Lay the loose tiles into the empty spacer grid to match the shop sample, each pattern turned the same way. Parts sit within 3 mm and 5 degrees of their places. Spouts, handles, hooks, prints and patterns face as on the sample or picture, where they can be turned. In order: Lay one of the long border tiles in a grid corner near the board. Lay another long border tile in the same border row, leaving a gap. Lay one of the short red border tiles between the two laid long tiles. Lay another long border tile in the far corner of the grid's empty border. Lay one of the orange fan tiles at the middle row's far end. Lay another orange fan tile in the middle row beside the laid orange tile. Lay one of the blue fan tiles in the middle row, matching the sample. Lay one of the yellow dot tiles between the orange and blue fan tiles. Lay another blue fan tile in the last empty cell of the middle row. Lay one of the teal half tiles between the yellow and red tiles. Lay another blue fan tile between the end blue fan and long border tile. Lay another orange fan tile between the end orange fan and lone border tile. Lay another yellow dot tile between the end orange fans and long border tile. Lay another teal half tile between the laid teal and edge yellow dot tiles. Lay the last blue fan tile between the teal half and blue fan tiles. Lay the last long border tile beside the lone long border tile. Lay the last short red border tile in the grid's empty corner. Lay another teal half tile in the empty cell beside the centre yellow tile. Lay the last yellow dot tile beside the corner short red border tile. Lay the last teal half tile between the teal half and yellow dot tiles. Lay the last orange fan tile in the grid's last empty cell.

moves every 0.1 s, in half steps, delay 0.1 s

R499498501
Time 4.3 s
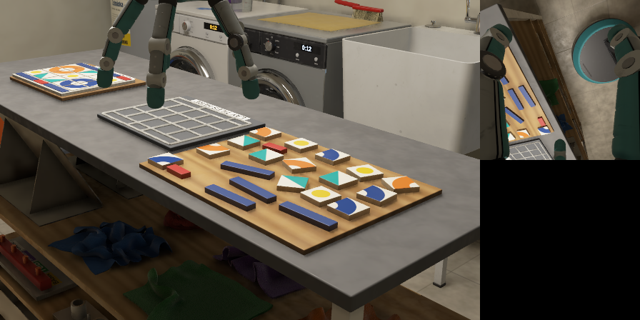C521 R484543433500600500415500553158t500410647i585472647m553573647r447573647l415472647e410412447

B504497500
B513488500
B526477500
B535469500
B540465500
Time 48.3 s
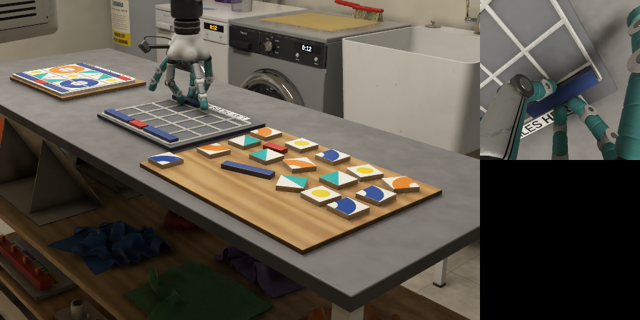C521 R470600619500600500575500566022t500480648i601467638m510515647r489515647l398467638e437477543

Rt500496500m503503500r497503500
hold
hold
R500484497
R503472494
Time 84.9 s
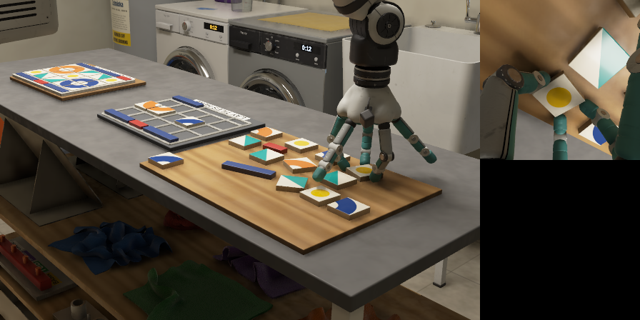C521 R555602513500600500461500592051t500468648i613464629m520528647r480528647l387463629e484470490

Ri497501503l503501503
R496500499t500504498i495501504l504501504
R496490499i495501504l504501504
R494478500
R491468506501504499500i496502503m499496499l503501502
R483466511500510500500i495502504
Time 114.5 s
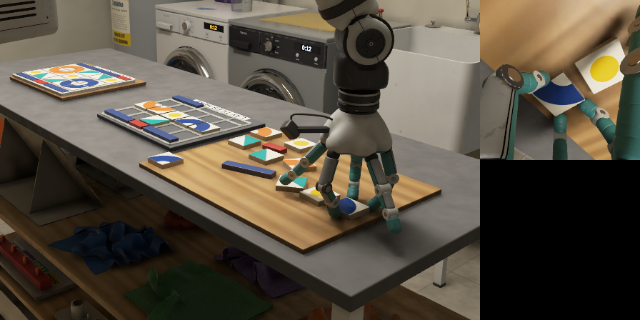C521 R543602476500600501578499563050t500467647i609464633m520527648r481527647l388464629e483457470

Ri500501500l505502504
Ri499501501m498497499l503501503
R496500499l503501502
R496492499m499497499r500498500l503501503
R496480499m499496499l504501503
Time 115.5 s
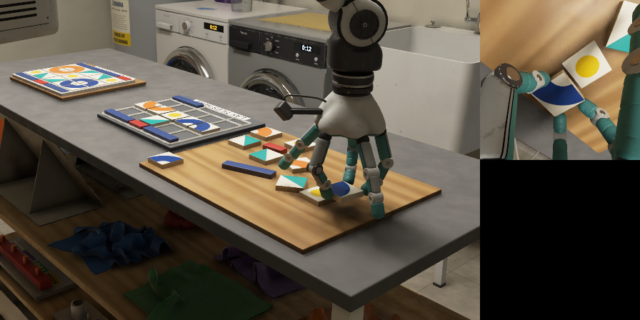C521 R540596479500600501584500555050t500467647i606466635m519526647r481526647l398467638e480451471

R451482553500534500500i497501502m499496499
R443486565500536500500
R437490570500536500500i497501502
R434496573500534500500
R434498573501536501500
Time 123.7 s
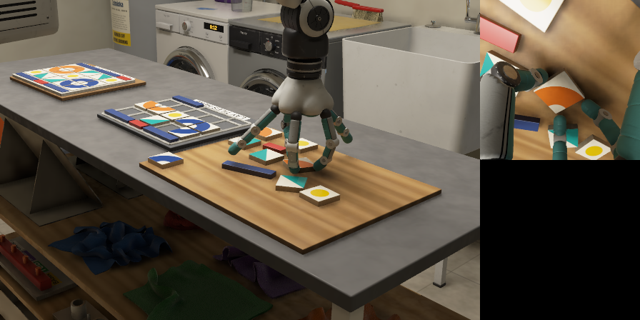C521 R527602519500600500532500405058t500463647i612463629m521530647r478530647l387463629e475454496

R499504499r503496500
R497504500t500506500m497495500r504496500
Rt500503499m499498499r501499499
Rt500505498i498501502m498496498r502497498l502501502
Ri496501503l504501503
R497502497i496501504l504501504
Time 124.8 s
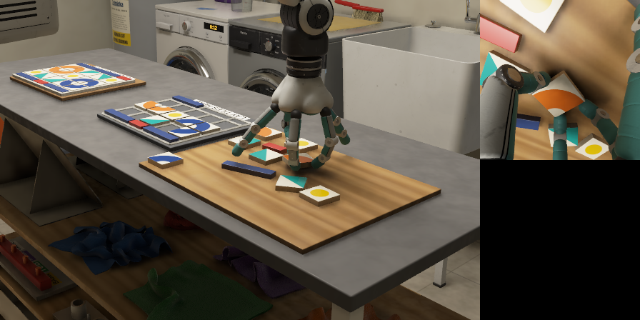C521 R527599520500600500532500405050t500468647i606465635m519527647r480527646l394466635e474452496

R471476536500494500500
R463480551500492500500
R454484562500492500500
R447486572500492500500
R441492577501492501500
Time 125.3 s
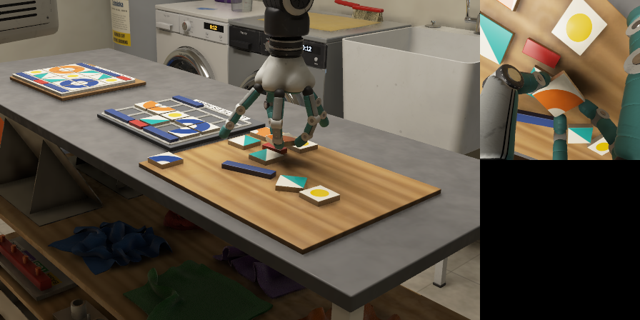C521 R519594531500600500537500407050t500468647i602467638m519527647r480527646l398467638e468447502

R440496579501492501500
R441496580501492499500
R441496580501492499500
R440498581501492501500
R441498580501492501500
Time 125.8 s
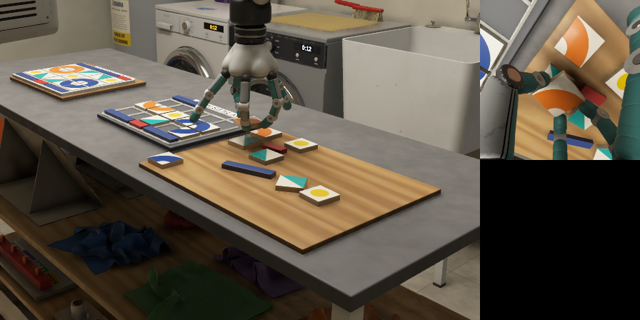C521 R503593553501600500544500410050t500468647i602467638m519527647r480527646l398467638e459446513

R441498580500490500500
R440498579500490500500
R440498579501492501500
R443498579501492501500
R443498579501492501500
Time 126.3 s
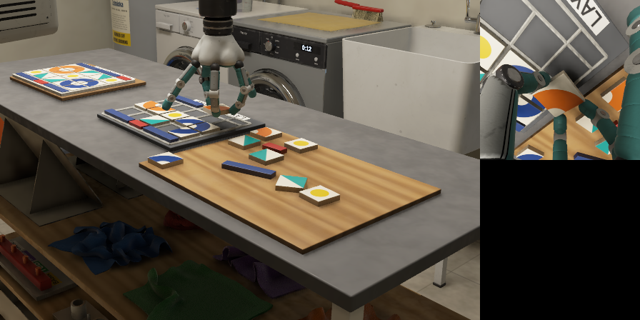C521 R487593575500600500551500414050t500468647i602467638m519527647r480527646l398467638e449449525

R443498579501492499500
R443496579501492499500
R443498576501492501500
R444500574501492501500m499496499r500497500
R448504570501492501500
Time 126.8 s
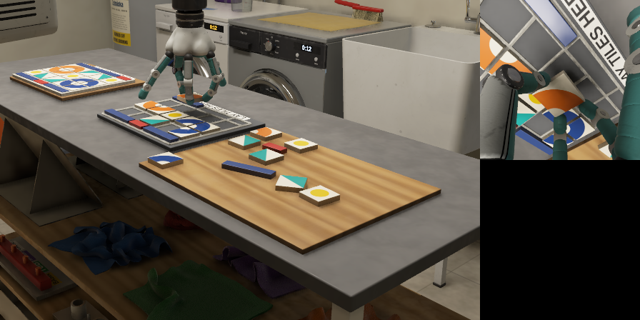C521 R472592596500600500557500418050t500468647i602467638m519527647r480527646l398467638e439455534

R453504566500492500500
R460506553500492500500
R467508544501492501500
R476508532503494500500
R481506524
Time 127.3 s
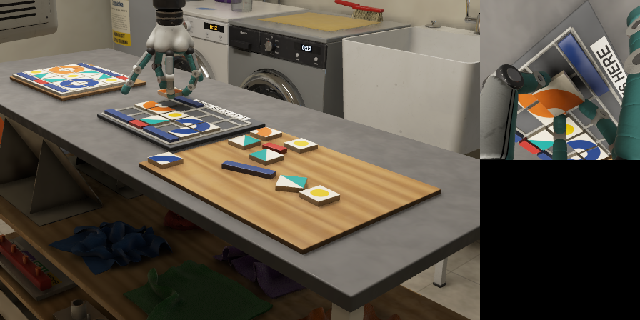C521 R460595613500600500563500423050t500468647i602467638m519527647r480527647l398467638e432464541

R490504513500498500500
R496502507501498501500
hold
hold
hold
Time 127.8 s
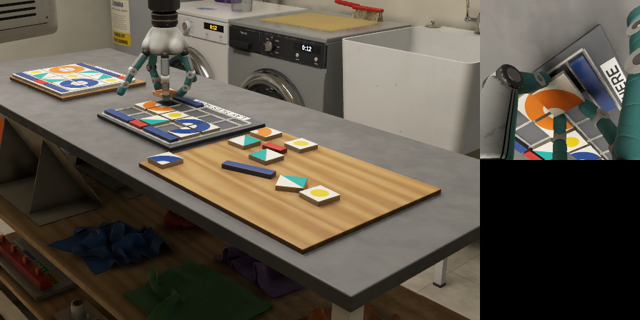C521 R457596617500600501565501424050t500468647i602467638m519527647r480527647l398467638e431467543

hold
hold
R503498494
hold
R501496496
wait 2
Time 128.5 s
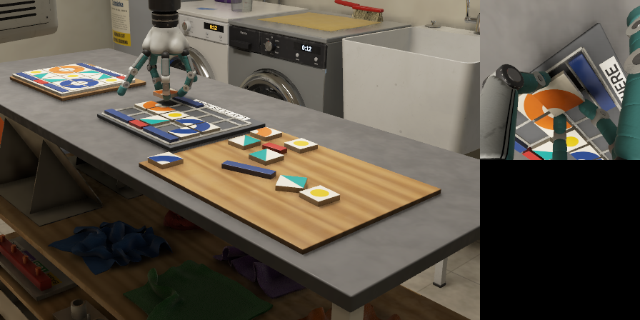C521 R457596617500600501565501424050t500468647i602467638m519527647r480527647l398467638e431467543

R500508497
R501518499t500504499m500497500
R501520499t500501500m500499500r500499500
R501514499t500499500m500501500r500501500
R500508497r499501500
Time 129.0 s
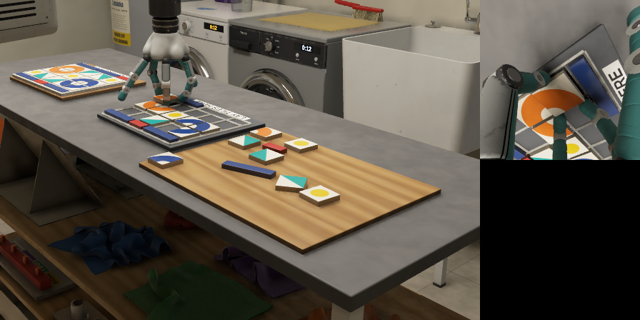C521 R457600617500600501565501424051t500467647i602467638m519528647r480527647l398467638e431470544

R500504494t500499500m501501500r499501500
Rm501501500r499501500
R500500497t500497500m503503500r497503500
Rm502502500r496505501
R500500497r496505501
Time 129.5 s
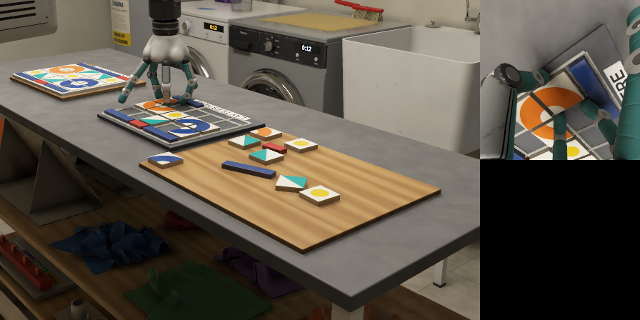C521 R457601617500600501565501424055t500465647i602467638m521530647r479528646l398467638e431471544

hold
R501496496
R501484496r496503501
R501472496r496503501
R510470487
R521474476
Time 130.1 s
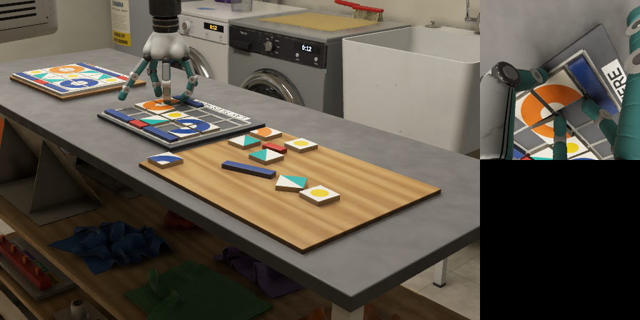C521 R458598617500600501565501424060t500463647i602467638m521530647r477532647l398467638e431469543

R539480459t500499500i505498497r501499500l496498497
R556482445499502499500i508497494r503497500l493497494
R570486431t500500499i508497493r503497499l492497493
R579488423500502500500i505498495l493498494
R581492417
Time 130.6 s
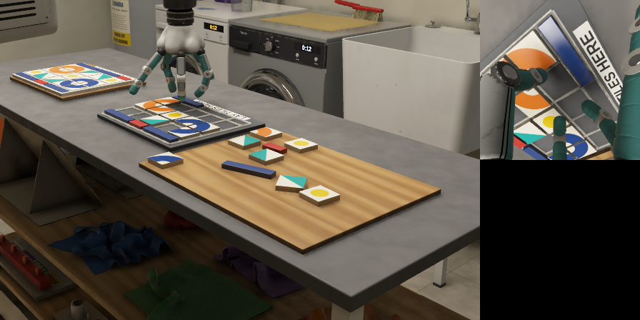C521 R469593606500600500565500424059t500463647i608465634m521530647r477531647l393465634e437461538

R581494417500502500500i502499498
R583496419500502500500l498500499
R583498419500502500500l499500499
R583498419
R581498417499502499500
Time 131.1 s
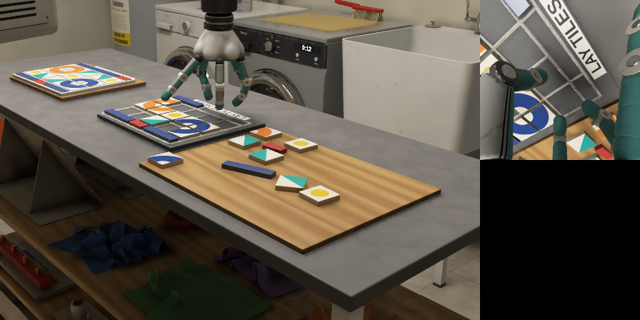C521 R491593585500600501563501423058t500463646i607465635m521530647r478530646l387464629e450455528

R581500417l497499497
R581502417500502500500l498499497
R581504420500502500500
R581504420499502499500l497499497
R574506424499502499500
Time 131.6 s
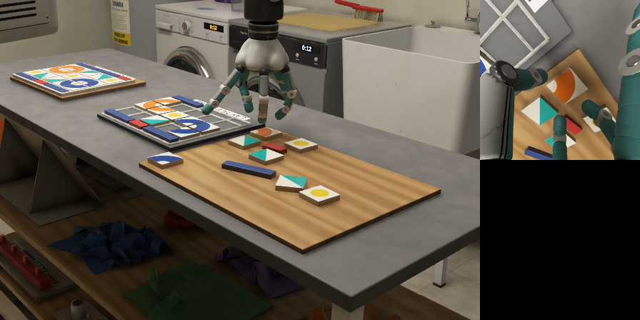C521 R513593563500600501562501422058t500463646i607465635m521530647r478530646l390465632e462455517

R566506433l496499496
R550508448500502500500l496499496
R536508462
R521504476
R513500487
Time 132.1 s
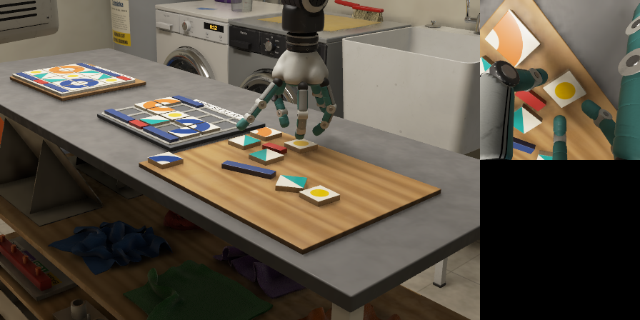C521 R529596547499600501561501421058t500463646i607465635m521530647r478530646l389464631e470459508

hold
hold
hold
hold
R499498499500502500500
R496498501
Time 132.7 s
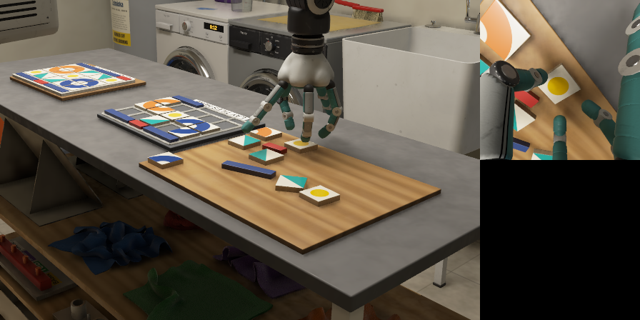C521 R531596546500600500561500421058t500463646i607465635m521530647r478530646l389464631e471459507

hold
hold
hold
R499516496501498499500
R497532494
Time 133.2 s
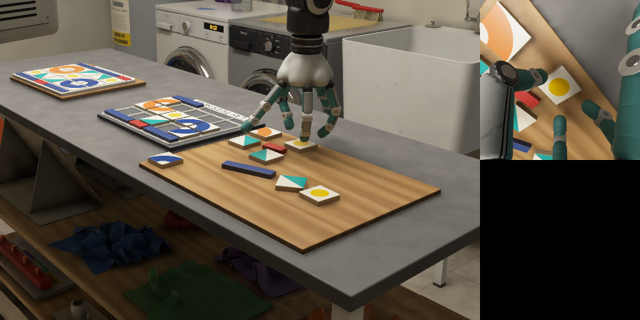C521 R530596546500600500560500420058t500463646i607465635m521530647r478530646l389464631e471459508

R497534494500498500500
R499522499t500501500i506498494m499498500r501499500l498499498
R499512499t500504500m497495500r503496500
R500504500
Rt500504500m497495500r503496500
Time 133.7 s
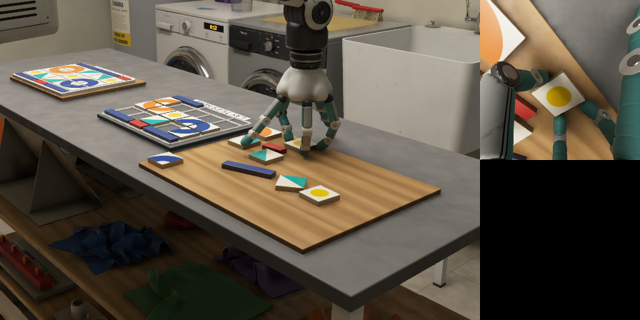C521 R530603546500600501561500421054t500465646i608465634m520528647r479528646l389464631e473464508

Rt500499500m497495500r503496500
Rt500502499i504499496m499498499r501499499
Rt500504499i502500498m499498499r502499499l501500501
Rt500506498i501500500m499498499l503501502
Rt500504499i500501500r501499500l503501503
Rm499497499r501498500l503501502
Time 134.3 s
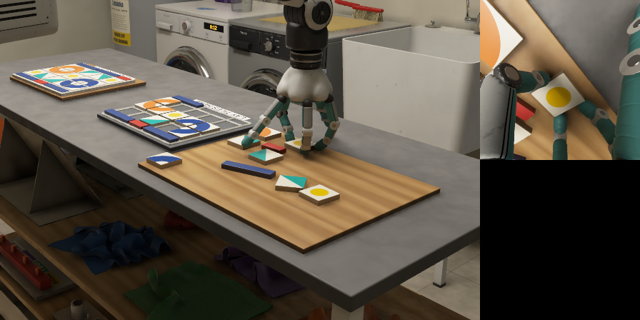C521 R531603546500600501561500421049t500467646i608465634m518527646r481526646l391465633e473464508

R497498497i498500501l505501504
R497488497i496501503l504501503
R494476500i495501504r500498499l504501503
R489466506
R479466510
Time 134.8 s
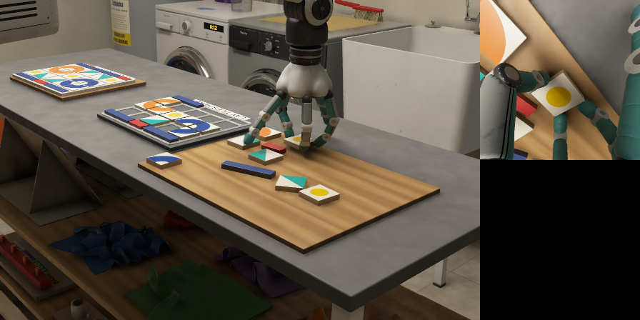C521 R530600546500600501561500421049t500466646i604466637m519526646r481526646l396466636e472462508

R466472517t500504499i499500500l502501501
R453476524500498500500
R440480533
R427484540i499500500r500497500
R415490547
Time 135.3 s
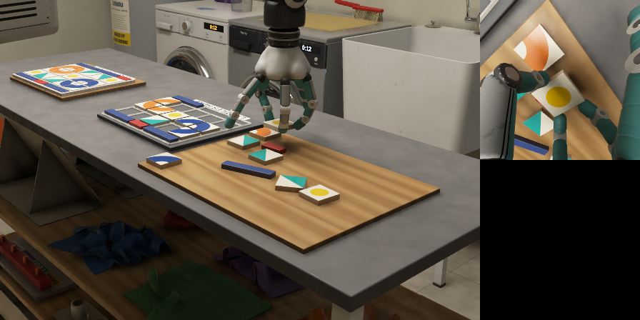C521 R518594553500600501562500421049t500467647i602467638m518526646r481526646l398467638e466454511

R409492550500498500500
R405496551
R406496553
R408498551500498503500
R408498551i501500500m500497500
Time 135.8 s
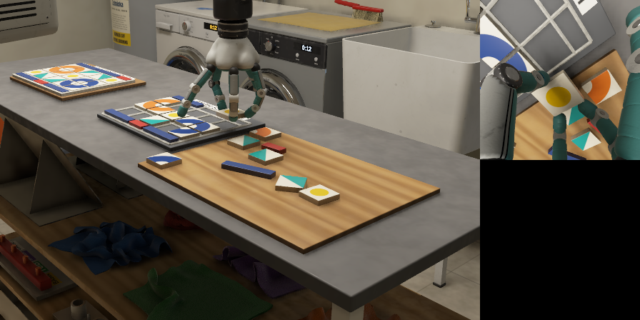C521 R494593567501600500563500422049t500466647i601467638m518527646r481526647l398467638e454448520

R408498551
R406498550500498500500
R408498551
R406498553
R408500551501498501500
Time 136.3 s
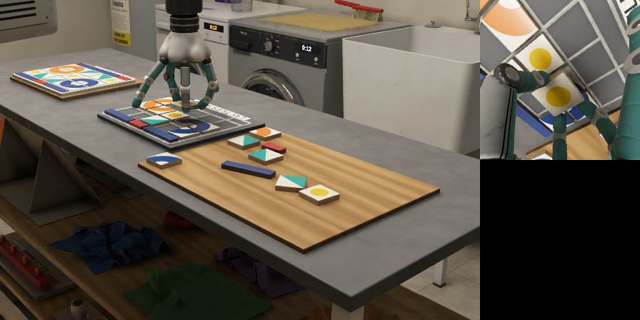C521 R469593581500600500564500423050t500466647i602467638m519526647r481526647l398467638e441447528

R409500550
R415502547
R422506543
R432508536501498501500
R446508531
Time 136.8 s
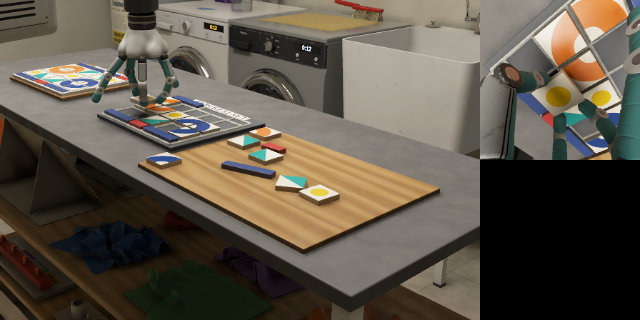C521 R446594594500600500565500424049t500466647i602467638m519526647r481526647l398467638e428449536

R459508521
R470506515
R482502510
R491502503
hold
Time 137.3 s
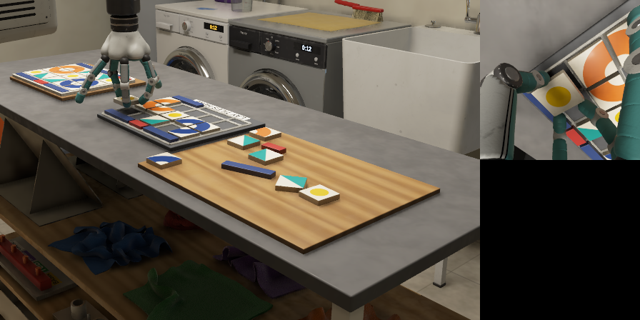C521 R437596600500600500565500424049t500466647i602467638m519526647r481526647l398467638e422452539

hold
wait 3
R501498496
R504498496
hold
hold
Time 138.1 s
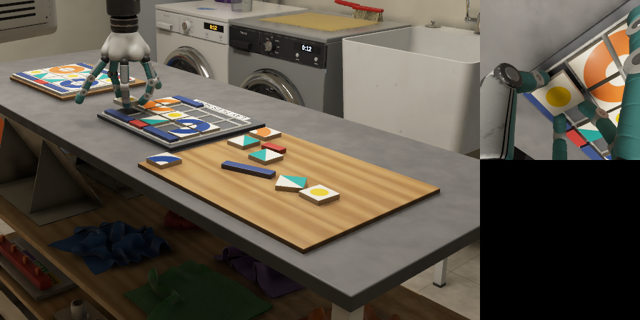C521 R438596600500600501565501424049t500466647i602467638m519526647r481526647l398467638e422452539

hold
R500506497
R499516496t500503499m501497499r499498499
R500518497t500501500m500499500r500499500
R501514499t500499500m500501500r500501500
R500508497
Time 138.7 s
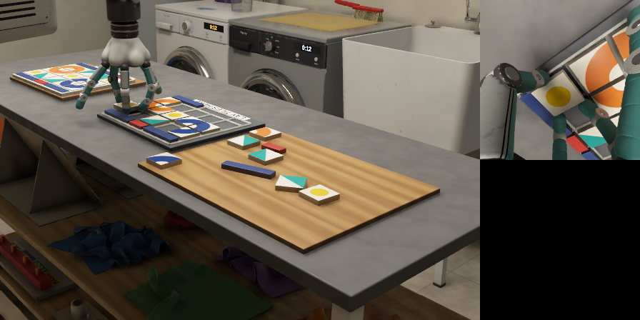C521 R437600600500600500565501424050t500466647i602467638m519527647r480526647l398467638e422454540

R500504497t500499500m501501500r499501500
Rt500499500m501501500
R500498497t500497500m503503500r497503500
Rt500498500
Ri502499499l498499499
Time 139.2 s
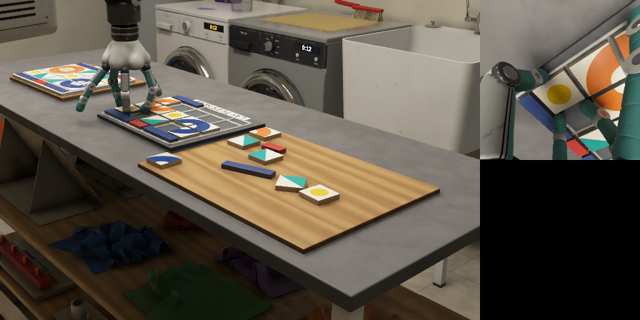C521 R437601599500600500565501424055t500463647i602467638m520529647r479528647l398467638e423455541

hold
R500496497
R500484497
R503472494
R511470486i501500499l499500499
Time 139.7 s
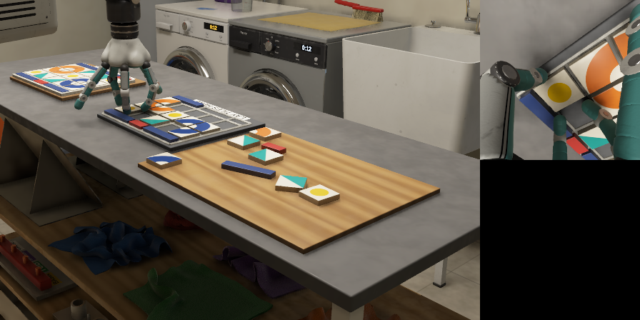C521 R437599599500600501565501424058t500463647i604466637m522530647r478530647l396466637e422454541

R524476476i505499496l495499496
R540482461i507498494l493498494
R556484448i507498494l493498494
R571486433r501500500l495498496
R581488423i503499497
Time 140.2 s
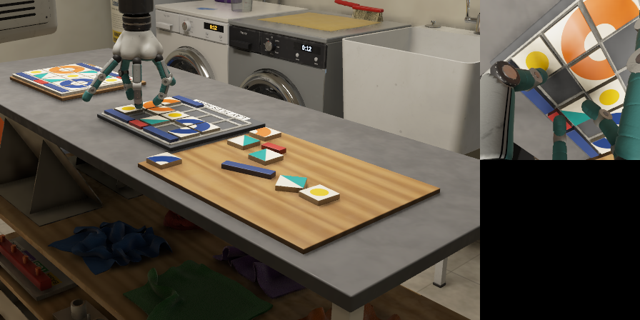C521 R447594590500600501565501424058t500463647i610464631m522530647r478530647l390464631e427448536

R584492417l498499499
R584496420
R584498420499500499500
R584498420l499500499
R586498419
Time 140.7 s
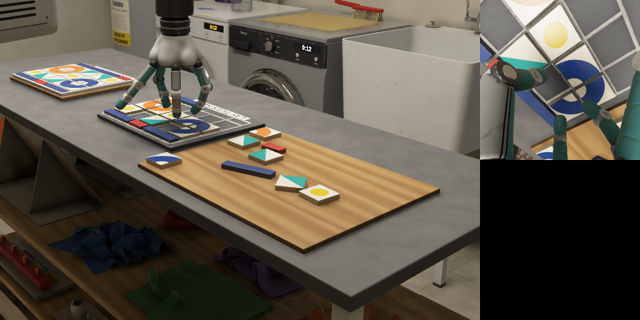C521 R470593570500600501565501424058t500463647i612464629m522531647r479530647l388464630e440443526

R586500419
R586500419
R584500420
R584502420
R583506422
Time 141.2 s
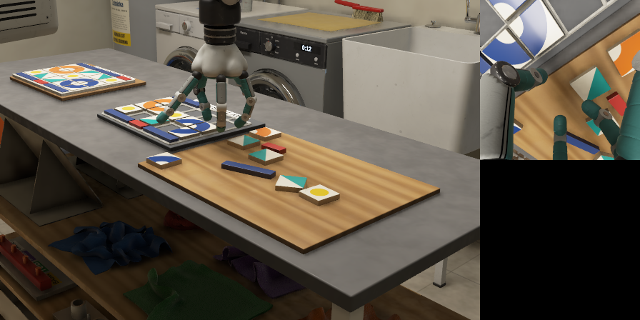C521 R492593549500600501565501424058t500463647i613463629m522531647r479530647l389464631e454442514

R576508426
R567508434
R553506448
R539506462
R523504478
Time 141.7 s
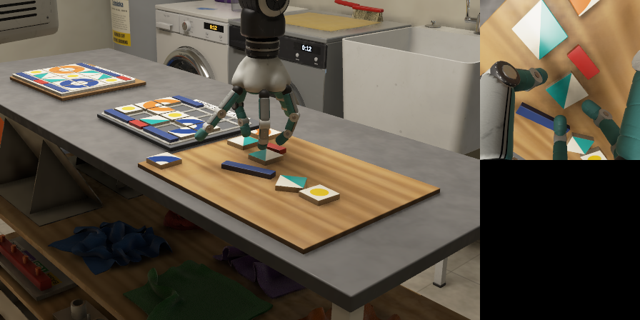C521 R510595532500600501565501424058t500463647i613463629m522531647r479530647l389464631e465445504

R513502487
hold
hold
hold
hold
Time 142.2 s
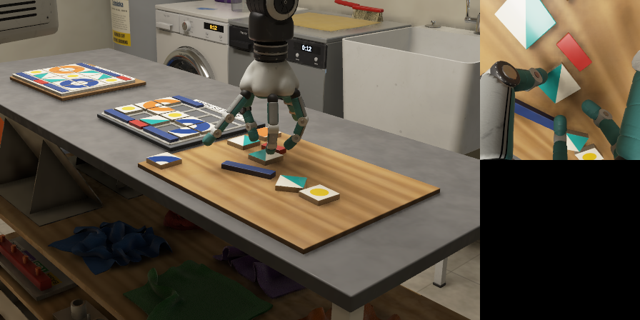C521 R513596529500600500565500424058t500463647i613463629m522531647r479530647l389464631e467446502

hold
R497498500
R496498501
hold
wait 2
R500516497
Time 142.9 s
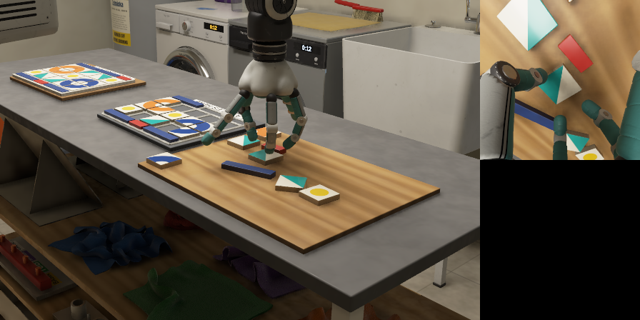C521 R512596530500600500565500424058t500463647i613463629m522531647r479530647l389464631e467446502

R500530497500498500500
R497532497
R499522499t500502500m499497500r501499500
R499514499t500506500m497495500r503496500
R499506499
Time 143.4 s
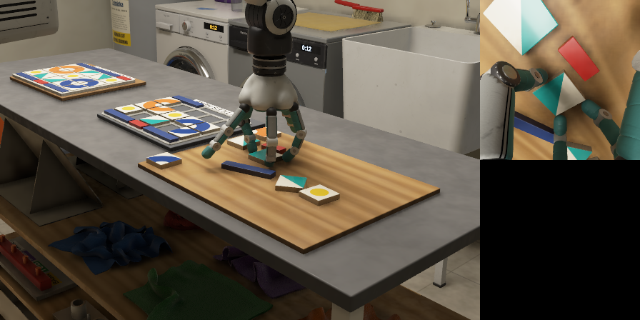C521 R513602530500600500566500425056t500464647i613463629m521530647r479530647l389464631e469451503

Rt500506500m497495500r503496500
Rt500501500m499497500r500499500
Rt500504498i498500502m498496498r501497499l500500499
Rt500504498i495502504l502500501
Rt500506498i494502505m498496499r502496499l503501502
R497500497i494502505l501500501
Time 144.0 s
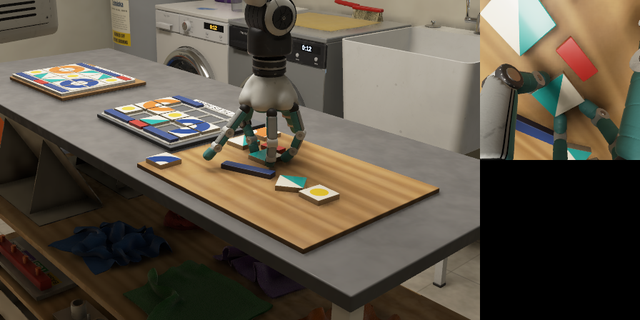C521 R513603530500600500566500425050t500467647i611464631m519527647r481527647l391465633e469451503

R497490497i495502504l499500499
R496480499
R493470504i496501503l499500499
R484468513l502501502
R473470521m498496498l504501503
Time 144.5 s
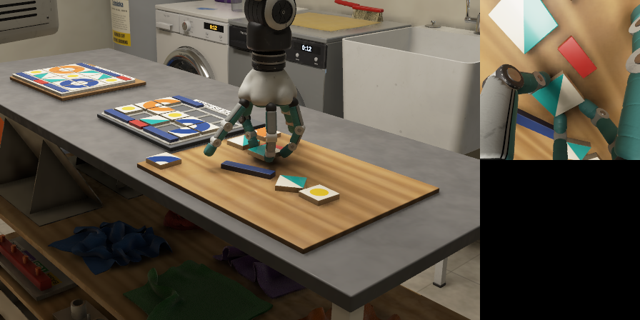C521 R512599530500600500566500425050t500468647i604467637m519527647r481527647l393465634e468448503

R464474529l503501502
R453480541l500500499
R442484549l501500500
R433488557l502501501
R427492563
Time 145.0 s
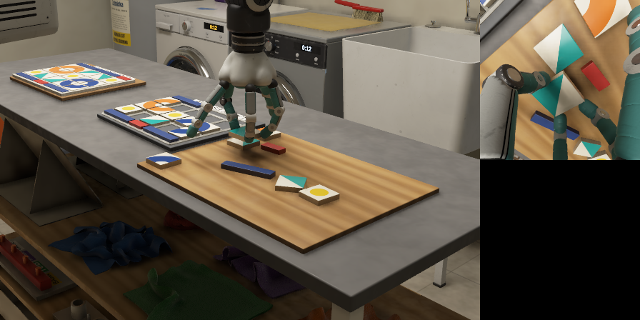C521 R502594539500600500566500425050t500468647i602467638m519527647r481527647l396466636e460443508

R424496566
R424498566
R426498564
R426498564
R424498566
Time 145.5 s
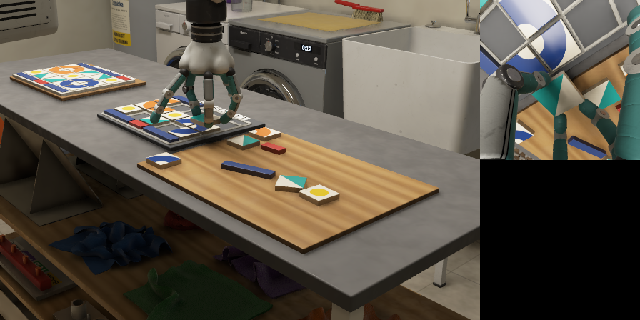C521 R482593557500600500566500425050t500468647i602467638m519527647r481527647l398467638e449441518

R424498566
R426498564501502501500
R427500563
R430504560
R434506556
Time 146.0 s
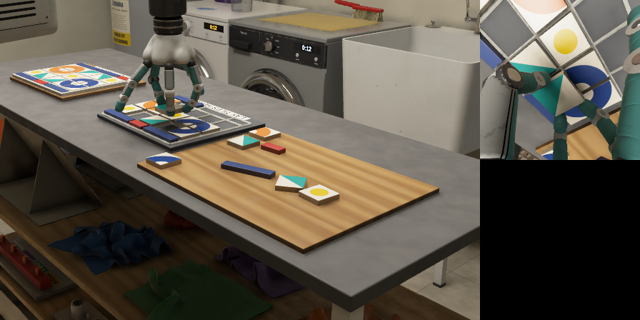C521 R462593575500600500565500424050t500468647i602467638m519527647r481527647l398467638e437443528

R444506549
R454508539
R466508528
R474506522
R484504513
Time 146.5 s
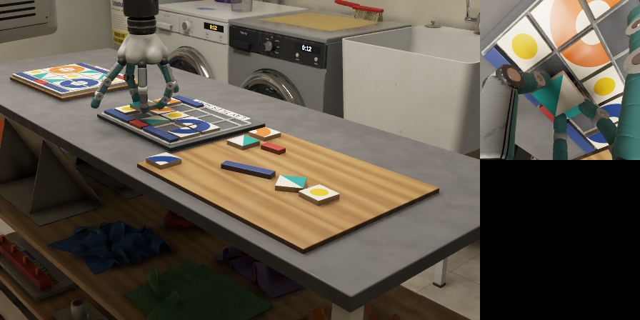C521 R448595588500600500565500424050t500468647i602467638m519527647r481527647l398467638e429447535

R491502506
R497500500
hold
hold
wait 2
R503498497m498497499r502495498
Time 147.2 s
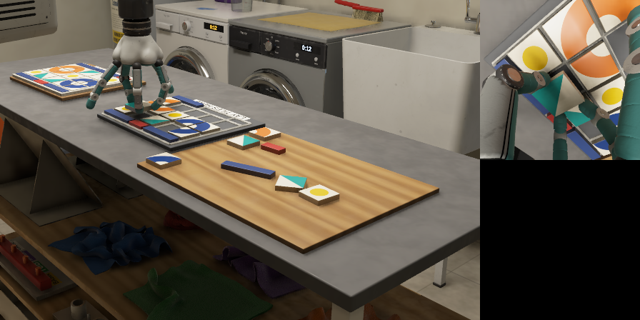C521 R446596590500600500565500424050t500468647i602467638m519527647r481527647l398467638e427449536

R504498496
hold
hold
hold
R500504497
R500510497t500504499m499498500r501497499
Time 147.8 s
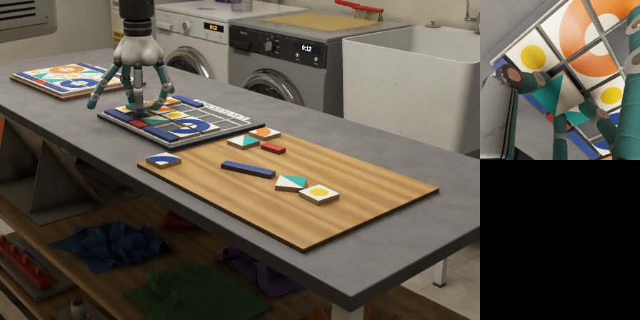C521 R446596590500600500565500424049t500468647i602467638m519527647r481527647l398467638e428449536

R501510496t500501500m500499500r500499500
R501508496t500499500m500501500r500501500
R500504497
R500502497t500499500m501501500r499501500
Rm501501500
